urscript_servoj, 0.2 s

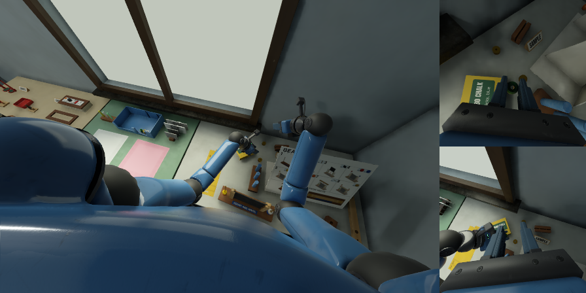R joints -3 18 121 16 -103 162, 582 -125 328, 54 31 -79, 50 -87 0, 33. L joints -22 13 82 23 -65 144, 564 -61 93, 33 -51 -79, -81 -59 4, 25. Torso joints 739. Base. Camera 95 19 868, 48 14 -87, 29 -96 0
servoj([-0.0569, 0.3099, 2.1127, 0.2879, -1.7996, 2.8341]) # right
rq_move(165) # right
servoj([-0.3777, 0.2340, 1.4247, 0.4039, -1.1264, 2.5130]) # left
rq_move(187) # left
set_torso([0.739])
set_base([0.000, 0.000, 0.0000])

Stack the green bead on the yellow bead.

servoj([-0.3151, 0.1181, 1.6671, 0.4709, -1.3253, 2.4246]) # left
rq_move(200) # left
set_base([0.000, 0.000, 0.0001])
